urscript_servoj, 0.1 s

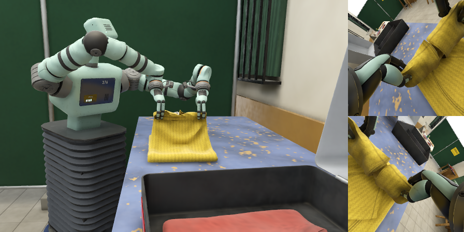R joints 133 19 -100 90 -122 108 -82, 486 60 147, -1 1 -100, 78 -63 -1, 0, tips 12 38 102, 18 49 105, 2 50 105. L joints 70 54 -31 91 107 -93 21, 605 182 146, -1 1 -100, -65 76 1, 2, tips 14 -37 101, 19 -51 105, 2 -51 104. Torso joints 168. Base. Camera 1211 -707 352, -63 75 -19, 76 65 2
servoj([2.3132, 0.3339, -1.7475, 1.5743, -2.1317, 1.8873, -1.4295]) # right
rq_move(255) # right
set_thumb([0.012, 0.038, 0.102]) # right
set_index([0.018, 0.049, 0.105]) # right
set_middle([0.002, 0.050, 0.105]) # right
servoj([1.2154, 0.9481, -0.5378, 1.5918, 1.8627, -1.6198, 0.3624]) # left
rq_move(250) # left
set_thumb([0.014, -0.037, 0.101]) # left
set_index([0.019, -0.051, 0.105]) # left
set_middle([0.002, -0.051, 0.104]) # left
set_torso([0.168])
set_base([0.000, 0.000, 0.0000])

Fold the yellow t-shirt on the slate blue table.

servoj([2.3163, 0.3300, -1.7463, 1.5742, -2.1309, 1.8901, -1.4283]) # right
set_thumb([0.018, 0.066, 0.084]) # right
set_index([0.017, 0.025, 0.093]) # right
set_middle([0.004, 0.038, 0.099]) # right
servoj([1.2113, 0.9534, -0.5345, 1.5980, 1.8652, -1.6188, 0.3628]) # left
rq_move(255) # left
set_thumb([0.017, -0.064, 0.084]) # left
set_index([0.017, -0.028, 0.093]) # left
set_middle([0.004, -0.040, 0.099]) # left
